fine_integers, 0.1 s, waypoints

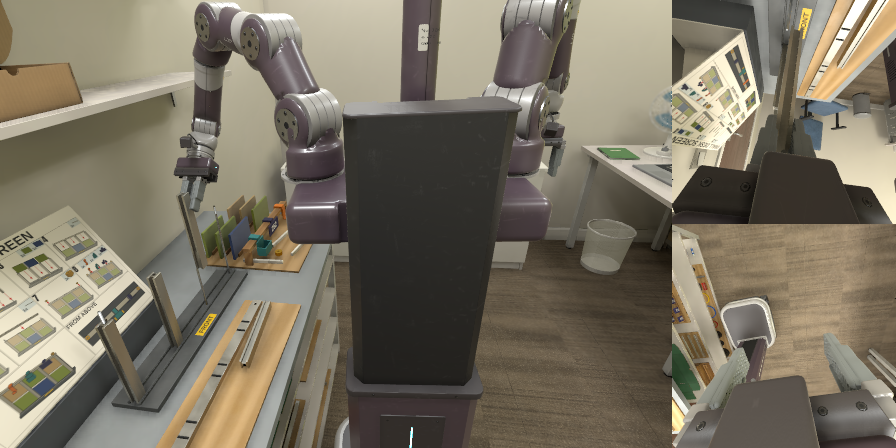R 297 -355 333, 0 0 -100, 0 -100 0, 94. L 153 521 319, -69 9 -72, -14 -99 1, 19. Base. Camera -644 83 683, 88 8 -47, 6 -100 -5
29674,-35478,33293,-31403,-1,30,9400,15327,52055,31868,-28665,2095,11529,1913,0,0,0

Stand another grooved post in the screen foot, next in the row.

29668,-35479,33293,-31405,-1,18,9400,15186,53629,30704,-28720,1627,11583,13,40,-70,-1
